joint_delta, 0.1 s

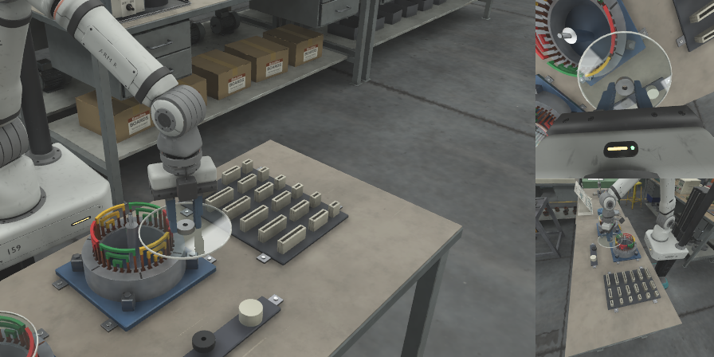R joints -19 18 107 0 55 -137, 520 157 1021, 1 0 -100, 41 91 0, 33. Torso joints 485. Camera 1246 -345 1675, -60 59 -54, 68 73 3

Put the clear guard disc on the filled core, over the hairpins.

R503419583500502498467
